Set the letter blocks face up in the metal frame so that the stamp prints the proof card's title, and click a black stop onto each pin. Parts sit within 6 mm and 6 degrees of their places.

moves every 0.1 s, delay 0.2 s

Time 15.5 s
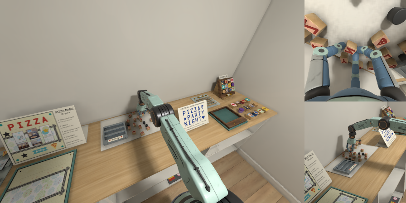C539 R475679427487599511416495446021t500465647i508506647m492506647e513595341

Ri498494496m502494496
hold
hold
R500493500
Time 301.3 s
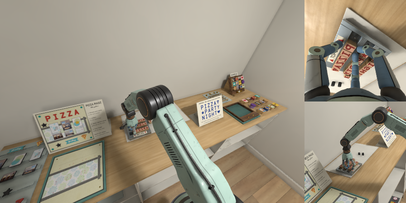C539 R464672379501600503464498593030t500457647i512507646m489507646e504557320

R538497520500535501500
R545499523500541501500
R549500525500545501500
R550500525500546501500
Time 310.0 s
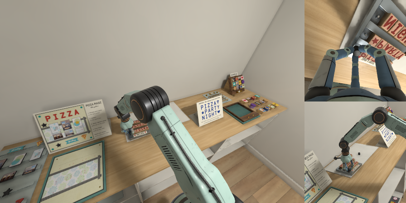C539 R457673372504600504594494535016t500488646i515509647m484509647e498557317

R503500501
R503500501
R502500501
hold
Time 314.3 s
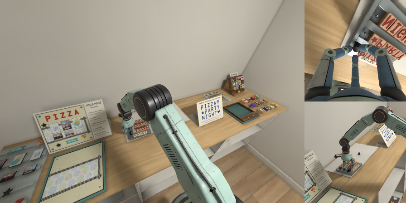C539 R458671373499600500594501535021t500484647i517510647m483510646e501556318

Rt500506499i495497499m504498500
R502500500t500506500i495497500m504498500
Ri495497500m504497500
R501501500t500504500i496498500m504497500
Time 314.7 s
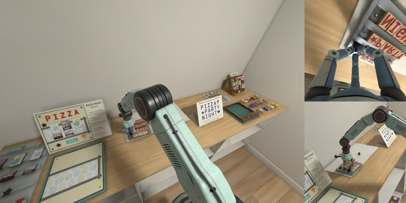C539 R459671373499600500594501535007t500492647i511506647m488507647e501556318

Ri495497500m504497500
R500502500i495497500m505497500
R500503500i495497499m505497499
R500505500t500504498i495497497m504498498
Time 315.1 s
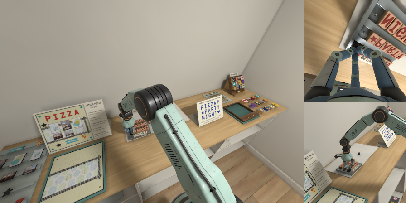C539 R459671373499600500594501535001t500494648i508505648m491505647e501556318

R500506500t500505497i494496496m505497496
R500508500t500506497i494496496m506497496
R500509499t500510495i488492493m512493493
R500509499t500521487i474484480m525485481
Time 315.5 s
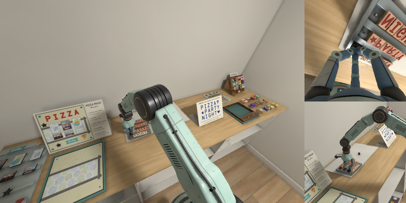C539 R459672373499600500594501535000t500495647i506505647m493504647e501557319

R500509499t500531476i464478464m535479465
R500507499t500531475i464478462m535479463
R501507499m535479464
R501507499t500530476i465478463
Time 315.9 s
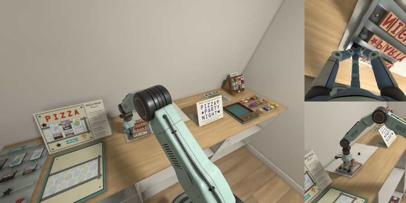C539 R459673373499600500594501535000t500496646i505505646m494504646e500557319

hold
Rt500530477
hold
R501506499t500529477i465478464m534479465
R501497499t500519485i475483476m525485477
R502489500t500497496i497496494m503497494
R508487506500502500500t500482500i514506500m487507500
R517492512500504500500t500482502i516509502m485509502
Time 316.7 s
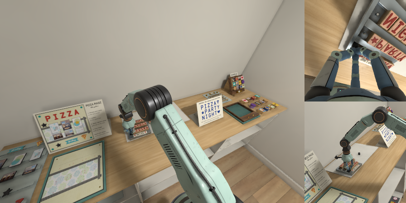C539 R459671373499600500594501535000t500494645i505504645m494503645e501556318

R528497521499506500500i514508503
R538499528500508500500t500494501
R544500532500509500500
R548500534500510500500
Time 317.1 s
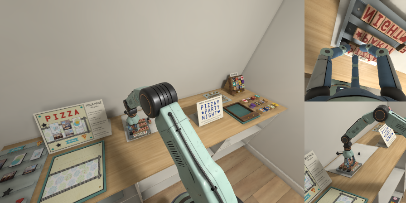C539 R471669381499600500596501527031t500476647i520512647m480511647e508555321

R548501534500510499500
R549501535500510499500
R549501536500510500500
R548501535500510500500
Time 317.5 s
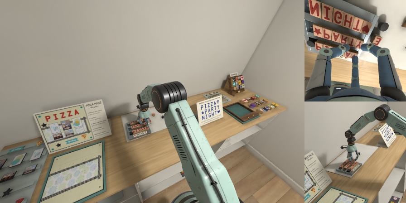C539 R492669396499600499599501512033t500476647i521512647m479512647e518559329

R549501535501511499500
R548501534501511499500
R543504531500509500500
R537507527500508500500
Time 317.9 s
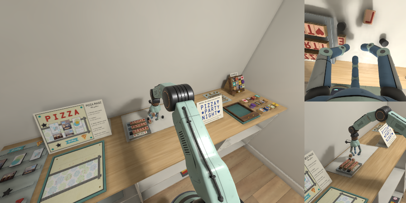C539 R513669411499600499600501496033t500476647i521512647m479512647e529566336

R527509520501506499500
R518509513501504499500
R509506506
hold
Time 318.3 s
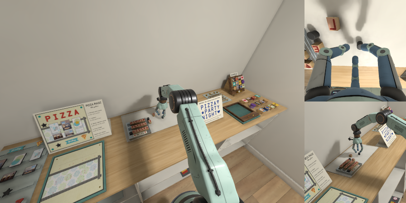C539 R525673420499600499599500487033t500476647i521512647m479512647e535575341

hold
hold
hold
R500504500
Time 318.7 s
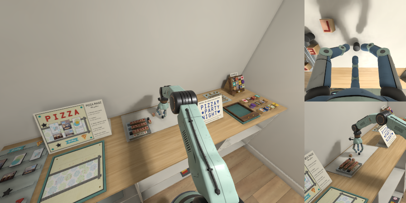C539 R526673420500600500599500486033t500476647i521512647m479512647e535575342

R500508499
R500511499
R500512499
R500511500
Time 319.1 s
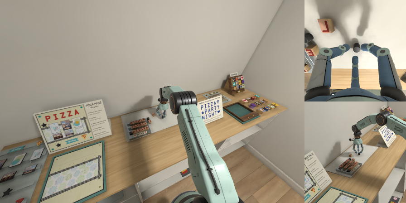C539 R526676420500600500599500486033t500476647i521512647m479512647e535576342

R500507500
R500503500
hold
hold
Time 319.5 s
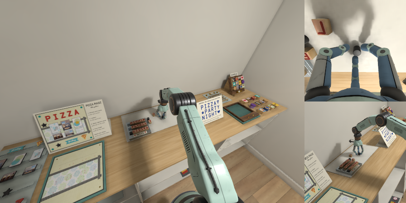C539 R526679420500600500599500487033t500476647i521512647m479512647e535578343

Rt500513500i494497500m506497500
hold
hold
hold
Ri497498499m503498499
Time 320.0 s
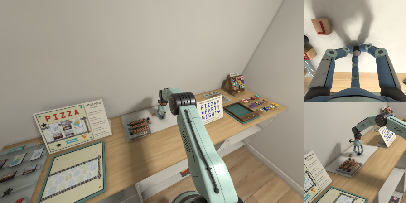C539 R526679420500600500599500487018t500487647i517510647m483510647e535578343

Rt500503499i495497498m504497499
Rt500503498i493496497m505496498
Rt500504498i492496497m506496498
Ri492496496m507496497
Rt500505498i491496496
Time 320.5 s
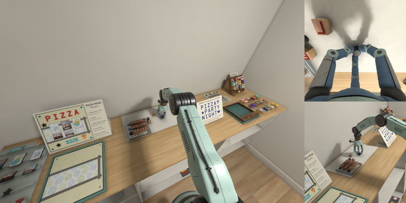C539 R526679420500600500599500487016t500488647i516509647m484508647e535578343

hold
hold
R500494500
R500487500
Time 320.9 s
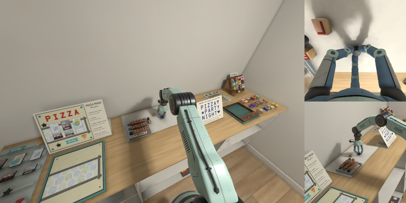C539 R526679420500600500599500487016t500488647i515509647m484508647e535578343

R500481500
R499479499
R491480496500498500500
R481485490500496500500
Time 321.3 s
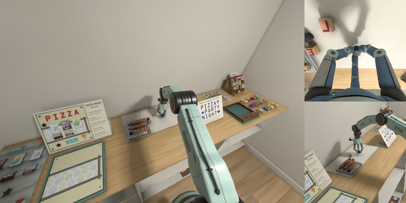C539 R526672420500600500599500486016t500488647i515509647m484508647e535574341

R469490484500494500500
R460494479499492500500
R453497476499491500500
R449499474500490500500
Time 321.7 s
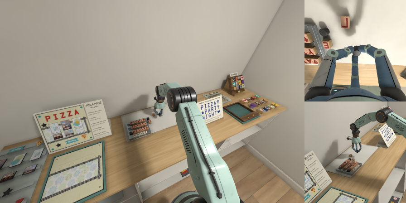C539 R516667415500600500600500493016t500488647i515509647m484508647e531568338

R448500472500490500500
R449499473500490500500
R448500473499490500500
R447500473499490501500
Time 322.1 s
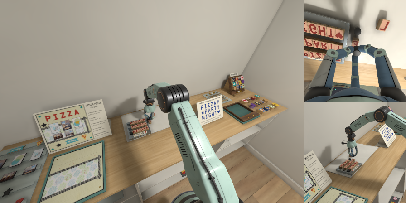C539 R491667402500600500599500510016t500488647i515509647m484508647e518562331

R447500472500490501500
R448499473500490501500
R453500476500491500500
R461501480500492500500
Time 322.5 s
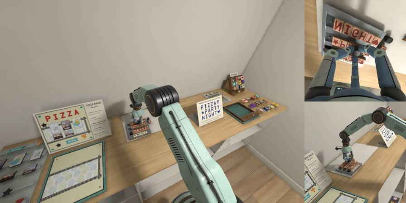C539 R468667390500600500597500525016t500488647i515509647m484508647e506562325

R471501485500494501500
R481500490500496501500
R491500495
R497500499
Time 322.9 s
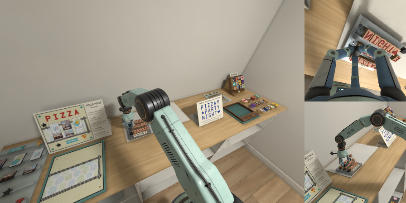C539 R455667384500600500594500534016t500488647i515509647m484508647e500563322

hold
hold
hold
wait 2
R499501499500500499500
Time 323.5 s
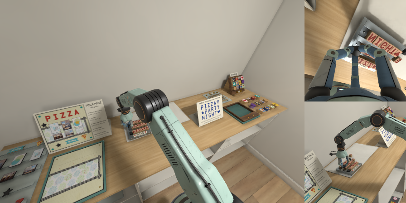C539 R454667383499600500594501534016t500488647i515509647m484508647e499563322

R498503498500500498500
R498505498500500498500
R499506499
R500506500
R500505501
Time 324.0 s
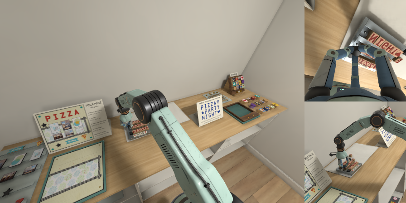C539 R453669383502600500594498534016t500488647i515509647m484508647e498565322

R500505500
R500505500
R500506500
R500506500
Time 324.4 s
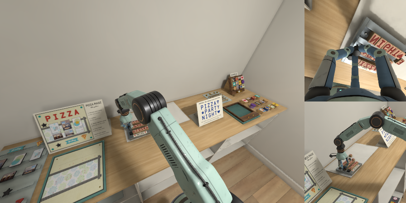C539 R453671383502600500594498534016t500488647i515509647m484508647e498566322

R501505500
R502503501
R503501501
R503500501
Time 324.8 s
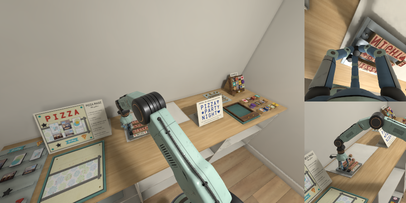C539 R454673383502600500594498534016t500488647i515509647m484508647e498567323

R503500501
hold
R500500500
R498500499
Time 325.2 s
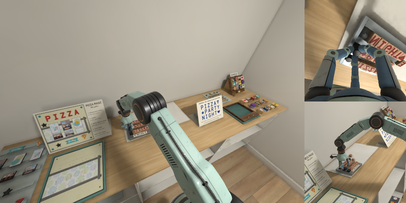C539 R455673383502600500594498534016t500488647i515509647m484508647e498567323

R498501499
R499502499
R499503500
R500504500
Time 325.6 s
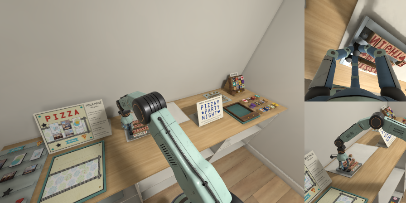C539 R454674383502600500594498534016t500488647i515509647m484508647e498567323

R500505500
R500506500
R500506500
R501506500
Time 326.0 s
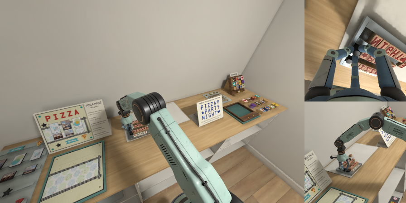C539 R454675383502600500594498534016t500488647i515509647m484508647e497568324

Rt500501500i500499500m502501499
R501503500
R500501500t500502499i499500500m504502498
Rt500503499m505501498
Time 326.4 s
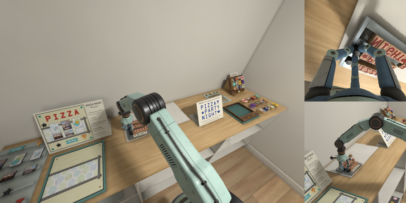C539 R454676383501600500594499534017t500487647i516509647m484509647e497568324

Rt500504498i496499499m505500498
Rt500504498i494499498m505499498
hold
Rt500491500i500499500m497501500
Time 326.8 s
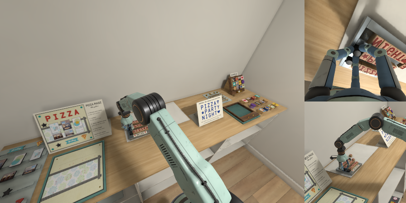C539 R454676383502600500594498534017t500488647i517509647m485510646e497568324

Rt500486500m496502500
Rt500485500i501499500m495503500
Rt500498500m498502500
Rt500505500i500501500m499501501
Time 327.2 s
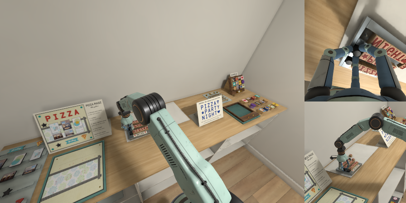C539 R454676383502600500594498534025t500478646i517509647m483511646e497568324

Rt500507500i499501500m500500501
Rt500505500m501499502
Ri498501500m502499502
Rm502498501
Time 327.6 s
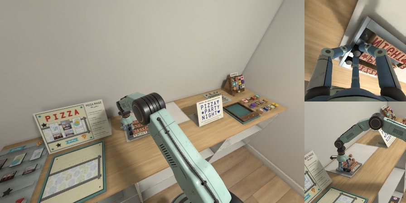C539 R454676383502600500594498534024t500481646i517509647m483512646e497568324

Rm502498499
Ri498499499m501499497
Ri497499499m500500497
Ri497498499m498501497
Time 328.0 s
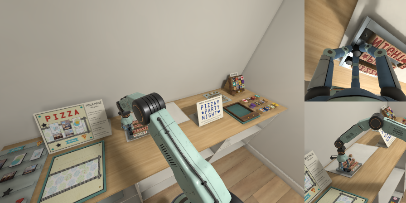C539 R454676383502600500594498534021t500483646i517510648m484510647e497568324

R500498500i498498499m498501497
R500492499500500501500m499501499
R500488499i499498499m500500502
R501489500500500501500i500499499
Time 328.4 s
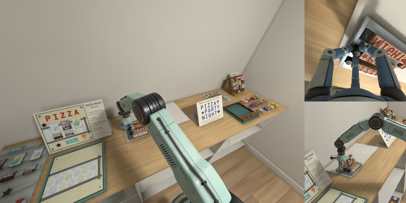C539 R454675383502600500594499534022t500483646i516509647m483511643e498567323

Ri501500500
Ri502502500
hold
R500499500m499499501
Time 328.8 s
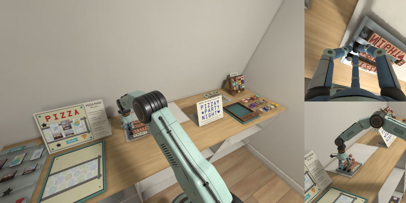C539 R454672383500600500594500534022t500483646i516508646m483511646e499565323

R500498500i501501500
R500497500
hold
R500499500
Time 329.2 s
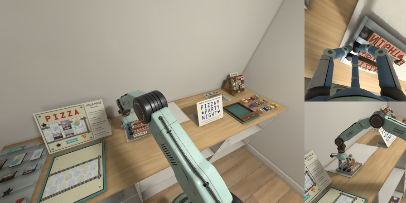C539 R454671383500600500594500534023t500483646i518510646m482510647e499565323

hold
R500499500
hold
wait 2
Rt500505500i496498500m505497500
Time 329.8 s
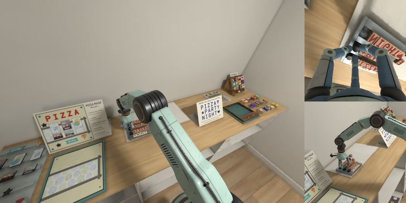C539 R454671383500600500594500534023t500483646i518510646m482510647e499565322

R501500501
Rt500505500i496498500m505497500
R501501501t500505500i496498500m505497500
R501501500t500505500i496498500m505497500
R501500500t500505500i496498500m505497499
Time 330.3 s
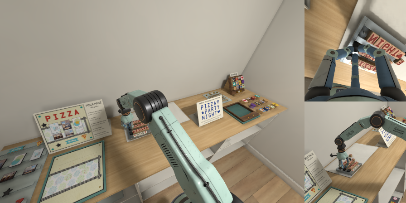C539 R455671384500600500594500534012t500489647i514508647m487507647e499565323

R501500501t500505500i495498500m506497499
R501501501i495497500m505497500
R500502500i495497500m505497500
R500503500i495497499
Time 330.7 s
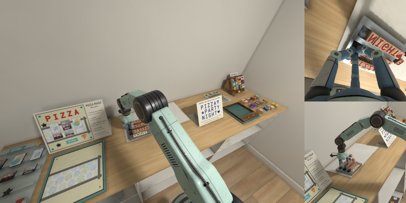C539 R455671384500600500594500534001t500494647i509505647m492505647e499565323

R500505500t500505498i495497498m506497497
R500506500t500506497i494497496m507496496
R499508499t500511494i488493492m513492491
R500510499t500522486i474485479m526484478
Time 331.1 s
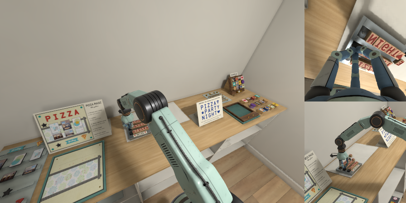C539 R455672384500600500594500534000t500494647i508505648m493504648e499566323

R500510500t500531476i465479464m536478463
R500510500t500531475i464479463m536478462
R500508500t500531476i465479464
R500508500m535478463
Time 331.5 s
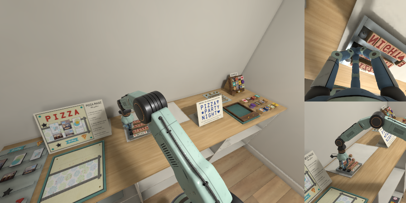C539 R455673384500600500594500534000t500496646i506504646m495505646e499566324

Rt500530477
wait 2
R500498500t500526480i469481469m532480468
R501489501500501500500t500509491i485490486m515489486
R506487506500505500500t500488499i507503498m492502498
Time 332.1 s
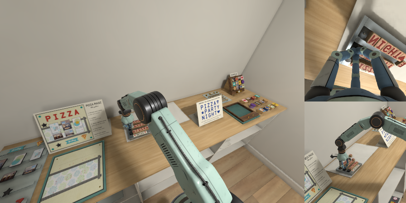C539 R455673384500600500594500534000t500496646i506504646m496505646e499566324

R514492512500511500500t500481501i515508501m484508501
R523497520500518500500t500483502
R530499526500524500500
R535500531500528500500i504503501
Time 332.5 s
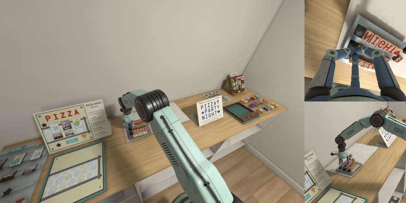C539 R459669387500600500597500523018t500482646i514508645m486508645e502565325

R538500533500530500500
R539500533500531500500
R539501534500531500500
R534505530500527500500
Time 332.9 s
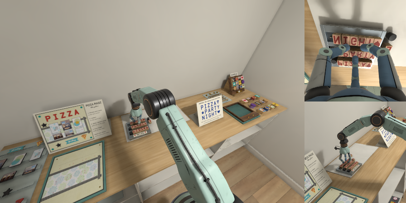C539 R475669400500600500598500481032t500476646i520512646m480512647e511569332

R530508526500524499500
R523509519500518499500
R515508512501511500500
R507505506501505500500
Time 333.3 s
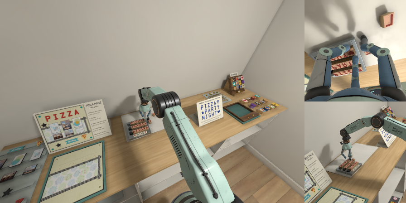C539 R489671412500600499583500445032t500476646i521512646m479512647e517577338

hold
hold
R500500500500500500500
hold
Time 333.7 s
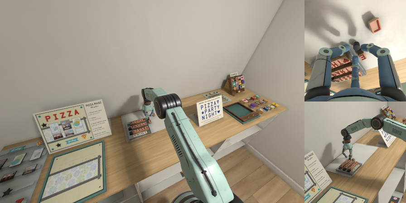C539 R492673415500600500579500439032t500476646i521512646m479512647e518578338

R500500500
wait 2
R500504500
R501508500
R501512500
R500513500
R500512500
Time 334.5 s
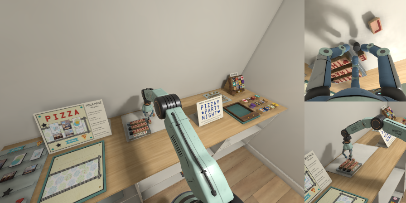C539 R492675415500600500579500439032t500476646i521512646m479512647e518580339

R500508500
hold
hold
R500500500
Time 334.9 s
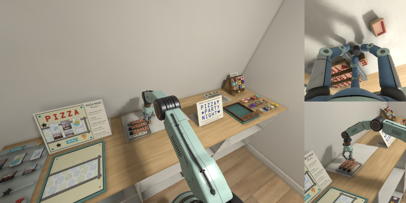C539 R492679415500600500579500439032t500476646i521512646m479512647e517582340

hold
Rt500509500i494497500m506497500
Rt500513500
hold
Rt500505500
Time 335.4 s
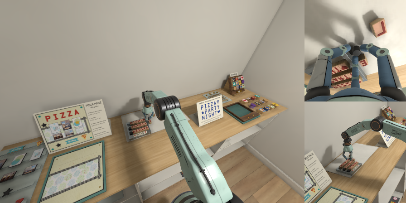C539 R492679415500600500579500439022t500483647i517510647m483510647e517582340

Rt500503500i497498500m503498499
Rt500504499i496497499m504497498
Rt500505498i495496498m505496497
Rt500506498i494495498m506495497
Rt500506497i493494497m507495497
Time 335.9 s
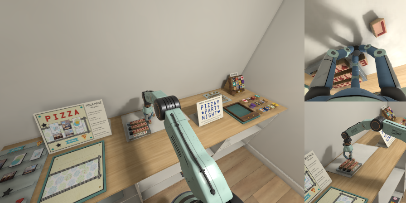C539 R492679415500600500579500439017t500488647i516509647m484509647e517582340

Rt500506496i493494496m508495496
hold
hold
hold
